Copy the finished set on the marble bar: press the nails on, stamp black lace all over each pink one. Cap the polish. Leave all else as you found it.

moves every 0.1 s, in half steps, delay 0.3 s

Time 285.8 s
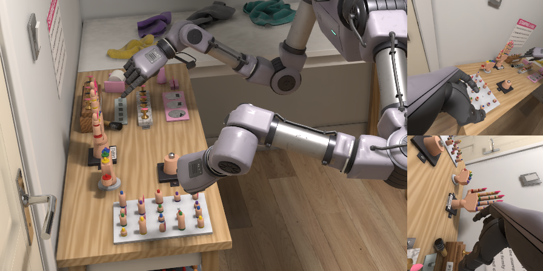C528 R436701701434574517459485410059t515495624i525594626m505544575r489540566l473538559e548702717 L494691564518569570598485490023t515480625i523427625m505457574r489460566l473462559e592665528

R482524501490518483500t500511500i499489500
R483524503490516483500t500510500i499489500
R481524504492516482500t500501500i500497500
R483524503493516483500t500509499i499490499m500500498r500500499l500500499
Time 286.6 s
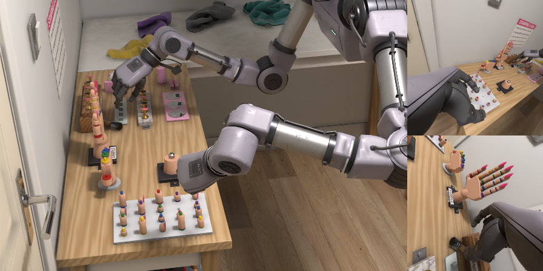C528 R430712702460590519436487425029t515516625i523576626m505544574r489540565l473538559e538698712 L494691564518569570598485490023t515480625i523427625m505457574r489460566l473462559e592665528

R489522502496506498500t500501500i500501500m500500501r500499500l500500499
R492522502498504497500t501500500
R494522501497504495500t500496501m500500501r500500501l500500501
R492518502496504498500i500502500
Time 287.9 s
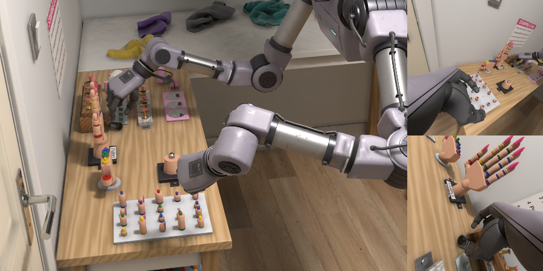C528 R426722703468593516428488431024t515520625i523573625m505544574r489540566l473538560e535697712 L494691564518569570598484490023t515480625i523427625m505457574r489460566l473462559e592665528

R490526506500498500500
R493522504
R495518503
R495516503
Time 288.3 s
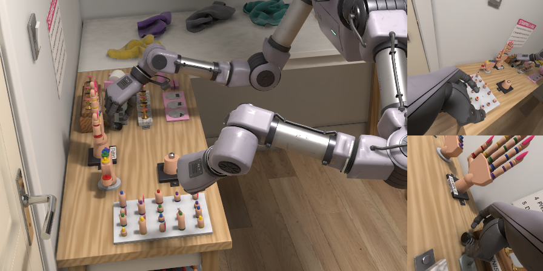C528 R423728704469594516429488431024t515520625i523573625m505544574r489540566l473538560e533696713 L494691564518569570598485490023t515480625i523427625m505457574r489460566l473462559e592665528

hold
hold
hold
Rt500504500i500498501
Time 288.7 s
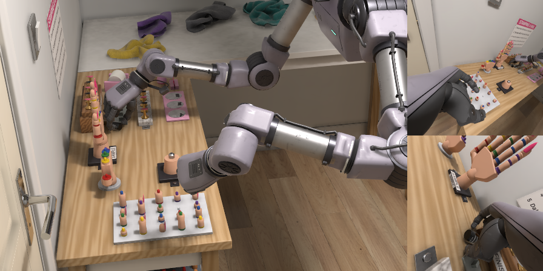C528 R422732705469594516429488430024t515520625i523573625m505544574r489540566l473538560e533696713 L494691564518569570598484490023t515480625i523427625m505457574r489460566l473462559e592665528

Rt500506500i500496501
Ri500496500
Rt500505500i499494500
Rt500505500i499493500
hold
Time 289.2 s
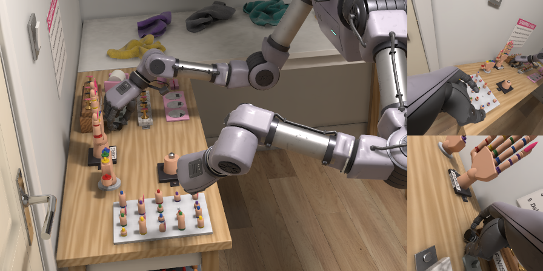C528 R422732705469594516429488430018t515524625i523570626m505544574r489540566l473538560e533696713 L494691564518569570598484490023t515480625i523427625m505457574r489460566l473462559e592665528

Rt500505500i499493500
Rt500503499i499495498
Rt501507498i499492497m500500498r500500498l500500498
Rt501512496i499488495m500500497r500500497
Rm500500497l500500497
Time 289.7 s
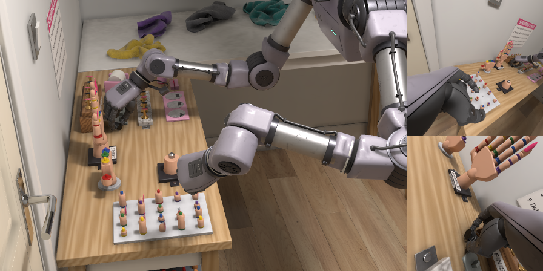C528 R422732705469594516429488430011t515528625i522564627m505544574r489540566l473538560e533696713 L494691564518569570598484490023t515480625i523427625m505457574r489460566l473462559e592665528

Rt502513497m500500497r500500497
Rm500500497r500500497l500500498
Rm500500497l500500498
Rt503512497m500500497r500500497l500500498
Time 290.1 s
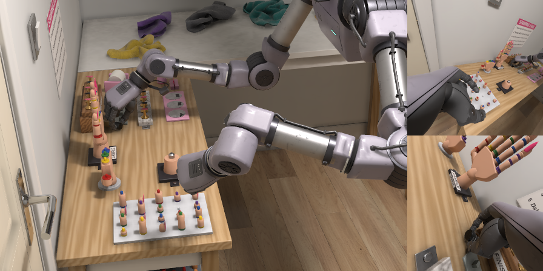C528 R422732705469594516429488430010t514528624i522563625m505544572r489540564l473538557e533696713 L494691564518569570598484490023t515480625i523427625m505457574r489460566l473462559e592665528

R503498498
R509496492m500500497r500501497l500501498
R518496487
R528498481m500500497r500501498l500501498
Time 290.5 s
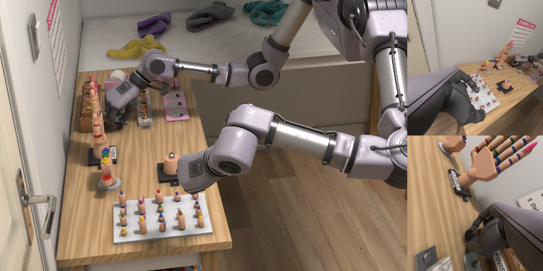C528 R422732705469594516429488430010t514529624i522563625m505544568r489540560l473538555e533696713 L494691564518569570598484490023t515480625i523427625m505457574r489460566l473462559e592665528

R534500478
R535500477
R535500477m500501499r500501499l500501499
R535500477
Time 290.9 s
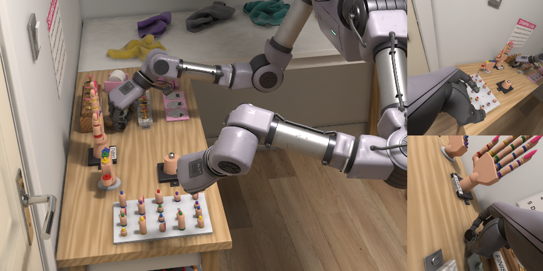C528 R426731702469594516429488430010t515529624i522563625m505544565r488541557l473539553e536697711 L494691564518569570598484490023t515480625i523427625m505457574r489460566l473462559e592665528

R532502479
R525502483
R517504490
hold
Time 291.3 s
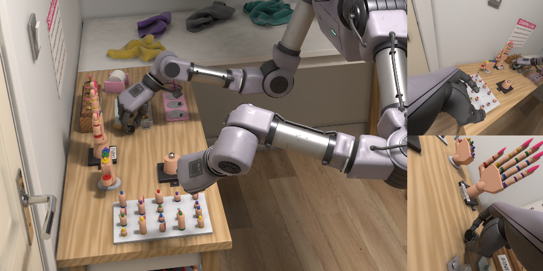C528 R434731698469594516429488430010t515529624i522563625m505545563r488542556l472540552e543700707 L494691564518569570598484490023t515480625i523427625m505457574r489460566l473462559e591665528

hold
hold
hold
hold
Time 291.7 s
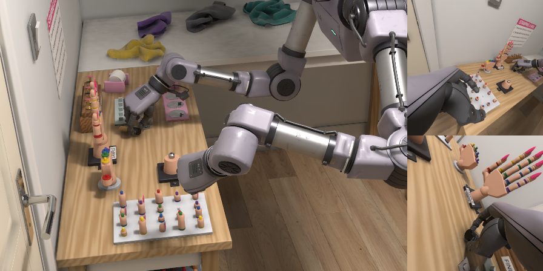C528 R437732695469594516429488430010t515529624i522563625m505545563r488542556l472540551e547701705 L494691564518569570598484490023t515480625i523427625m505457574r489460566l473462559e592665528

hold
Rt502509498i499491498
Rt501503499i500497499
Rt500499500i500501500
hold
Rt500499500i500501500
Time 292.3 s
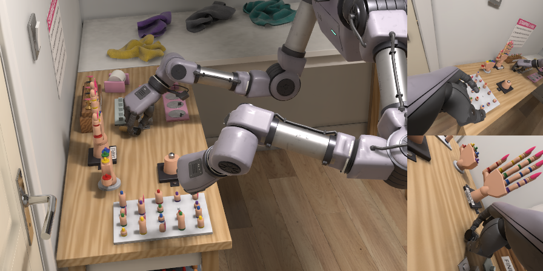C528 R437732695469594516429488430011t515529624i522563626m505545563r488542556l472540551e547701705 L494691564518569570598484490023t515480625i523427625m505457574r489460566l473462559e592665528

Rt500499500
Rt500497500i500503500
Rt500494500i500506500m500499503r500499503l500499502
Rt501493500i501507500m500499507r500499505l500499504
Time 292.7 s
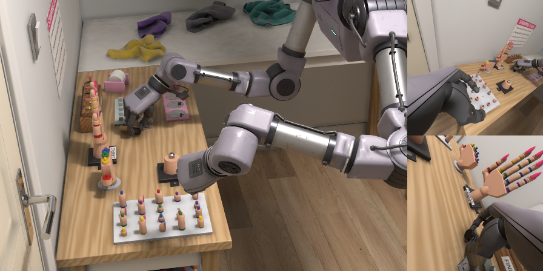C528 R437732695469594516429488430013t515527624i522565626m505545563r488542556l472540551e547701705 L494691564518569570598484490023t515480625i523427625m505457574r489460566l473462559e592665528

Rt500495500m500498507r500499505l501498505
Rt500498500m500500506r500499506l500499505
Ri500501500m500500505r500499505l500499504
Rr500499504
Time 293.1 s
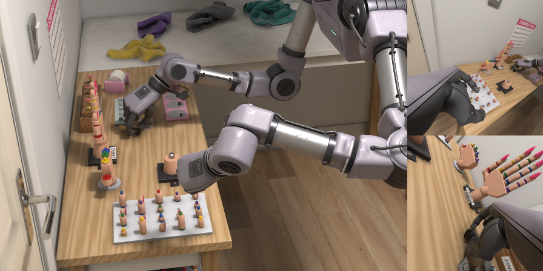C528 R437732695469594516429488430022t515521624i523571626m505543568r488541560l473539554e547701705 L494691564518569570598484490023t515480625i523427625m505457574r489460566l473462559e592665528

R498490501
R495480503t500503500i500498500r500500501l500500501
R490472506499500498500t500502500
R484472509497500495500t501506499i500494499m500500499r500500499l500500499
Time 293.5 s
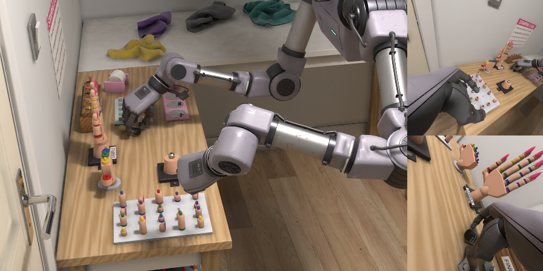C528 R437732695469594516429488430023t515520624i523573626m505543574r489540565l473538559e547701705 L494691564518569570598484490023t515480625i523427625m505457574r489460566l473462559e592665528

R478482515490500487500t500501500i500498500m500500501r500500501l500500501
R474492519483500478500t500501500i500498500r500500501l500500501
R471496521481502474500t500505499i500496499m500500499r500500499l500500499
R471496521481502474500t500499500i500499500m500501500r500500499l500500499
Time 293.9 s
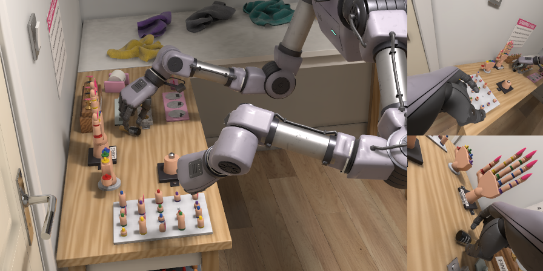C528 R435726696472595514429489431018t515523624i522569625m505543574r489540565l473538559e543700707 L494691564518569570598484490023t515480625i523427625m505457574r489460566l473462559e592665528

R474498519482500476500t500504499i500496499m500500499
R479498516485500481500t500499501i500502501m500500501r500500501l500500501
R489498509
R498500501496500498500
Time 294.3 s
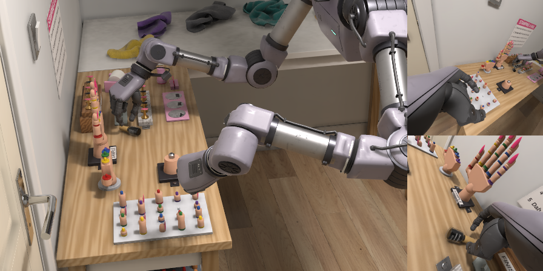C528 R430726700490599501427493432015t515525624i522567625m505544574r489540565l473538559e531695715 L494691564518569570598485490023t515480625i523427625m505457574r489460566l473462559e592664528

R502502499
hold
hold
hold
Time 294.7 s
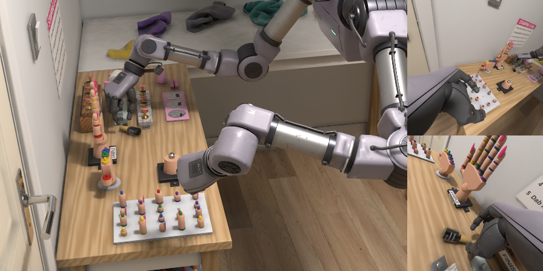C528 R428726701496600495426494433016t515525625i522568626m505543574r489540566l473538560e525691719 L494691564518569570598484490023t515480625i523427625m505457574r489460566l473462559e592665528

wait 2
R500510500
R501520497
R501524497
R501522497
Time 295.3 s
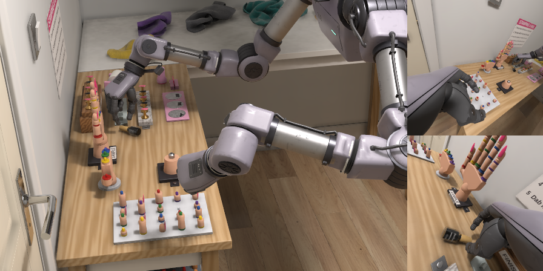C528 R428726702496600495426494433016t515525625i522568626m505543574r489540566l473538560e525691719 L494691564518569570598484490023t515480625i523427625m505457574r489460566l473462559e592665528

R500520500
R500516500
hold
hold
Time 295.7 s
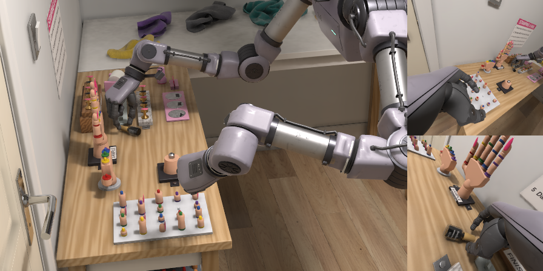C528 R428730701496600495426494433016t515525625i522568626m505543574r489540566l473538560e526692718 L494691564518569570598484490023t515480625i523427625m505457574r489460566l473462559e592665528

hold
Rt500505500i500496500
Rt500506500i500494500
Rt500506500
Rt500505500i500494500
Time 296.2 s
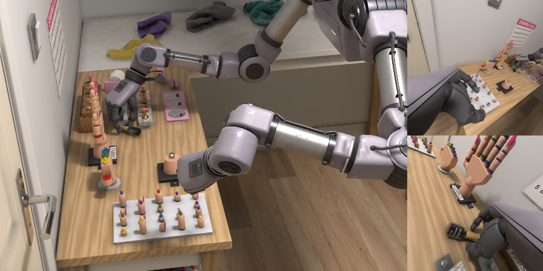C528 R428732701496600495426494433016t515525625i522568626m505543574r489540566l473538560e526692718 L494691564518569570598484490023t515480625i523427625m505457574r489460566l473462559e592665528

Rt500505500i500494500
Rt500505500i500494500
Rt500502499i500497499
Rt501505498i500494498m500500498r500500498l500500498
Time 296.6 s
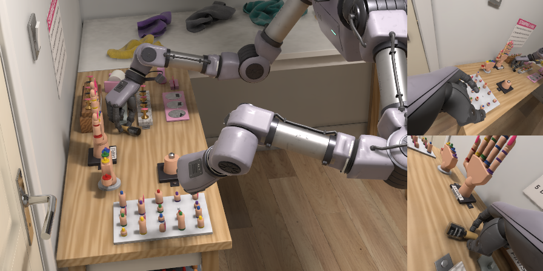C528 R428732701496600495426494433006t515531625i522562626m505543574r489540566l473538560e526692718 L494691564518569570598484490023t515480625i523427625m505457574r489460566l473462559e592665528

Rm500500497r500500497
Rt501507498i500493498m500500497l500500497
Rm500500497r500500497
hold
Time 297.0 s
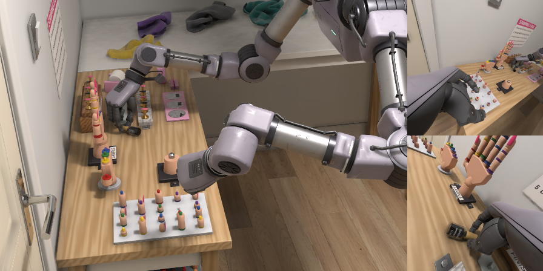C528 R428732701496600495426494433004t515533625i522559626m505543574r489540566l473538559e526692718 L494691564518569570598484490023t515480625i523427625m505457574r489460566l473462559e592665528

Rm500500497r500501498l500501498
R502498499
R503492498t501505499i500494498m500500499
R503488498
R503486498l500500501
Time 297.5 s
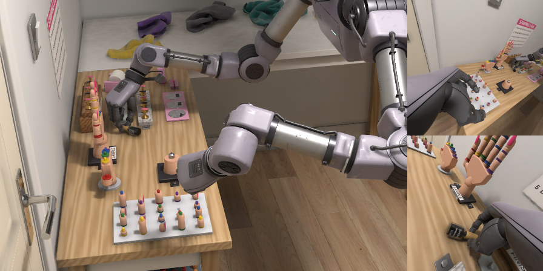C528 R428732701496600495426494433003t515533624i521559626m505544570r489540562l473538556e526692718 L494691564518569570598484490023t515480625i523427625m505457574r489460566l473462559e592665528

R505484497i500495499m500500501
R507484496r500500501
R509484495
R509486495
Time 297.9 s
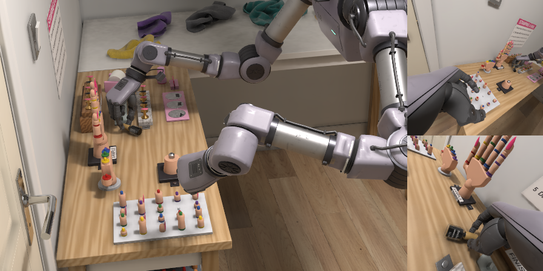C528 R429730701496600495426494433004t515533625i521558626m505544569r489541561l473538555e527692718 L494691564518569570598484490023t515480625i523427625m505457574r489460566l473462559e592665528

R509486495
R509488495
R509488492
R509488492
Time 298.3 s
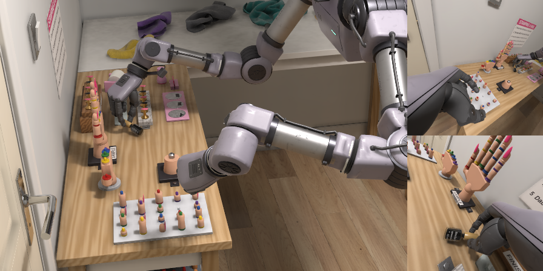C528 R430727700496600495426494433003t515533625i521559626m505543569r489541562l473538556e528693718 L494691564518569570598484490023t515480625i523427625m505457574r489460566l473462559e592665528

R511488491
R512490493
R512492493
R512492493
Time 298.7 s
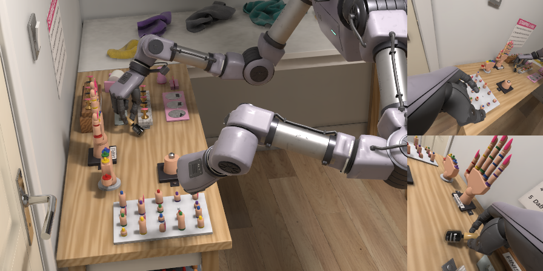C528 R432724698496600495426494433003t515533625i521559626m505544569r489541562l473538556e529694717 L494691564518569570598484490023t515480625i523427625m505457574r489460566l473462559e592665528

R512492493
R514494492
R513494490
R513496490
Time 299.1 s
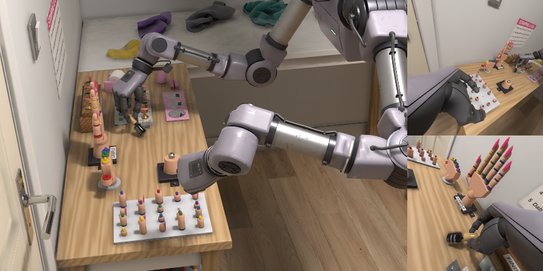C528 R435722697496600495426494433003t515533625i521558626m505544569r489541562l473538556e531695716 L494691564518569570598484490023t515480625i523427625m505457574r489460566l473462559e592665528

R513496490
R514498492
R516498491
R516500491
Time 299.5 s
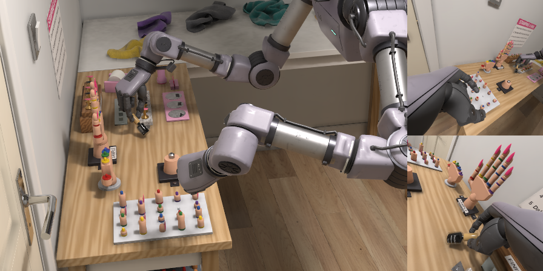C528 R438721695496600495426494433003t515533625i521558626m505544569r489541562l473538556e533696715 L494691564518569570598484490023t515480625i523427625m505457574r489460566l473462559e592665528

R515502489
R513502490
R510500494
hold
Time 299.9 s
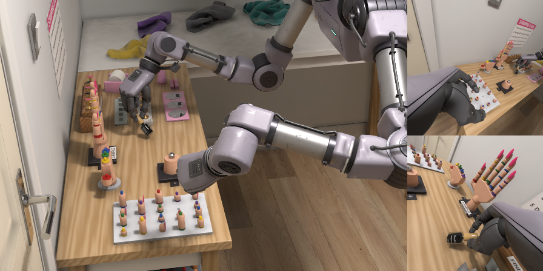C528 R441721693496600495426494433003t515533625i521558626m505544569r489541562l473538556e536697714 L494691564518569570598484490023t515480625i523427625m505457574r489460566l473462559e592665528

hold
hold
hold
hold
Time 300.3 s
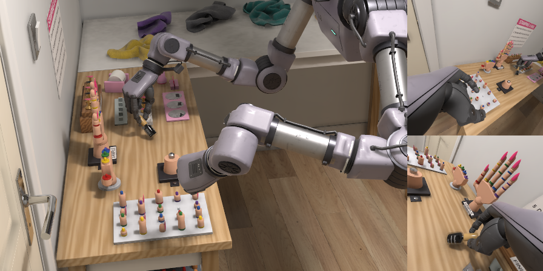C528 R443721692496600495426494433003t515533625i521558626m505544569r489541562l473538556e538698712 L494691564518569570598484490023t515480625i523427625m505457574r489460566l473462559e592665528

hold
hold
R495496503504496507500t501506499i499494498
R491494505508494514500r500500499
R489492509513494518500m500500499l500500499
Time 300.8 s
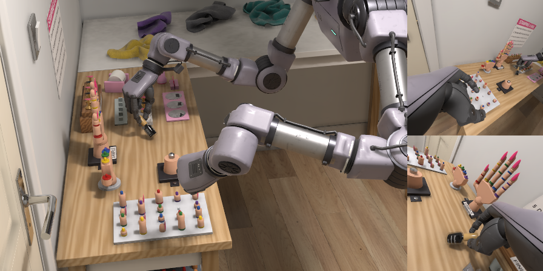C528 R443721692496600495426494433003t515533625i521558626m505544569r489541562l473538556e538698712 L494691564518569570598484490023t515480625i523427625m505457574r489460566l473462559e592665528

R487492510514494520500
R485494511513492523500
R484496512511492524500
R483498514510492526500
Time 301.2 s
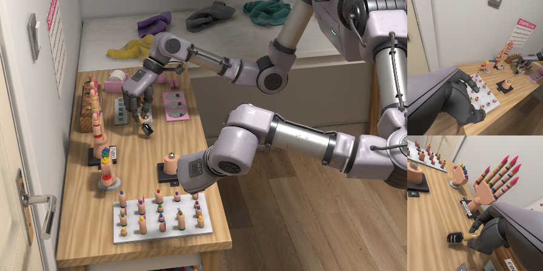C528 R441720693488599500429491430003t515533625i521558626m505544569r489541561l473538556e539699712 L494691564518569570598484490023t515480625i523427625m505457574r489460566l473462559e592665528

R481500515510494526500
R481502515511494524500
R480502514510494522500
R480502514509492525500
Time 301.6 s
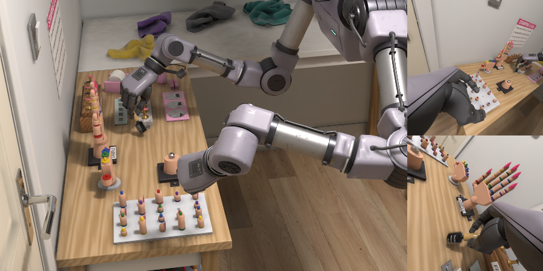C528 R437719696470595507435486425003t515533625i521558626m505544568r489541561l473538555e541700712 L494691564518569570598484490023t515480625i523427625m505457574r489460566l473462559e592665528

R483504514509492525500
R484504516509492525500
R481502515509494525500
R482502513510494522500
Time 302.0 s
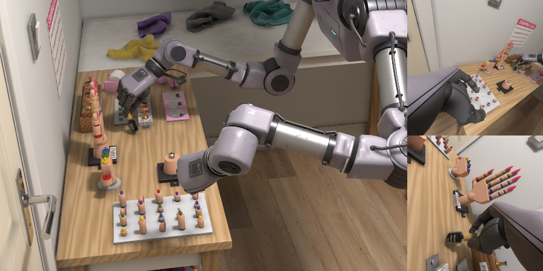C528 R432719699454588512442480421003t515533625i521558626m505543568r489541561l473538555e544701714 L494691564518569570598485490023t515480625i523427625m505457574r489460566l473462559e592665528

R485502511508494518500
R491500508504496511500
R498500504
hold
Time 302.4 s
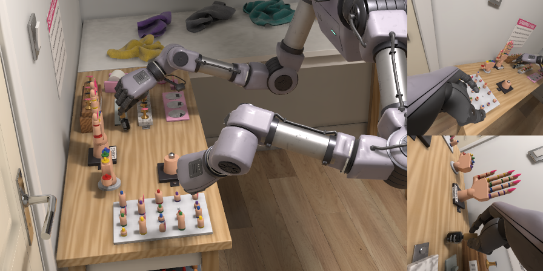C528 R428719702439578515450477417003t515533625i521558626m505543568r489541561l473538555e546701717 L494691564518569570598484490023t515480625i523427625m505457574r489460566l473462559e592665528

hold
hold
hold
R499506498505500501500
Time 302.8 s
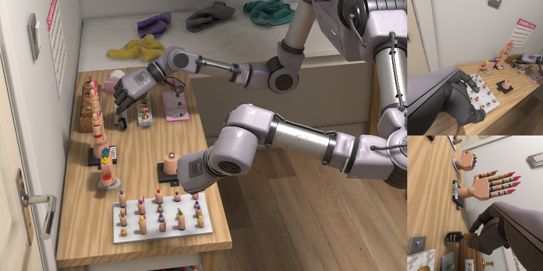C528 R427719703435574515453476415003t515533625i521558626m505543568r489541561l473538555e547701718 L494691564518569570598484490023t515480625i523427625m505457574r489460566l473462559e592665528

R501510497511500503500
R501510497
R500508500504500500500
Rt502505499
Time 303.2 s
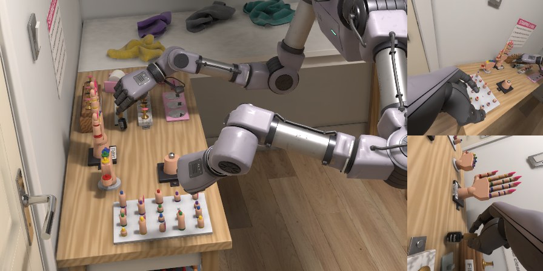C528 R427719703435574516453477415003t515533625i521558626m505543568r489541561l473538555e547701717 L494691564518569570598484490023t515480625i523427625m505457574r489460566l473462559e592665528

hold
R502506499500500500500m500500501l500500501
hold
R503506501t502504499i499495498r500500501
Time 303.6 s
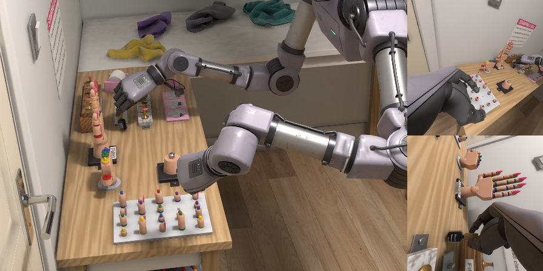C528 R426720703434572520453480414002t514534625i521558626m505543568r489541561l473538555e547702715 L494691564518569570598485490023t515480625i523427625m505457574r489460566l473462559e592665528

hold
hold
hold
R500502500
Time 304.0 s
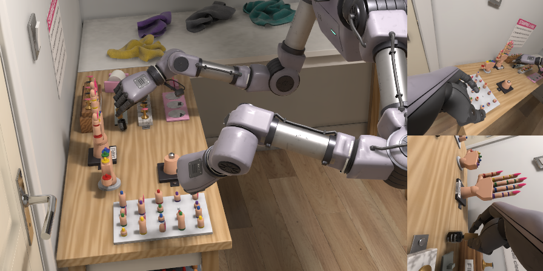C528 R426720703433572520453480414002t514534625i521558626m505543569r489541561l473538556e548702715 L494691564518569570598485490023t515480625i523427625m505457574r489460566l473462559e592665528

R501500502
hold
Rt501503499i499496499
Rt500501500i500499500
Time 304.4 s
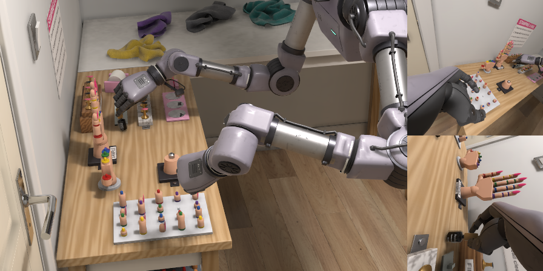C528 R426720703433572520453480414003t515533625i521558626m505543569r489541562l473538556e548702715 L494691564518569570598484490023t515480625i523427625m505457574r489460566l473462559e592665528

Rt499500500i500501500
Rt500499500
Ri500501500
Rt501498500i500501500
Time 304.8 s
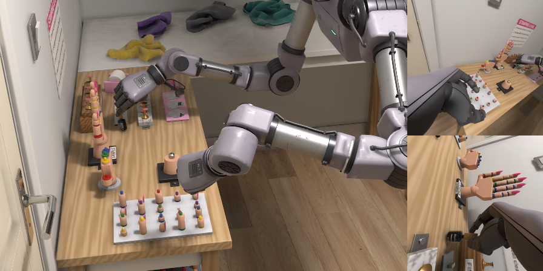C528 R427720703434572520453480414004t514533625i521559626m505543569r489541562l473538556e547702716 L494691564518569570598484490023t515480625i523427625m505457574r489460566l473462559e592665528

Rt500497500i500503500
Rt500494500i500506500m500500501r500500501l500500501
Rt500492500i501509500m500500503r500499503l500499502
Ri501508500m500500504l500499503
Rr500499503
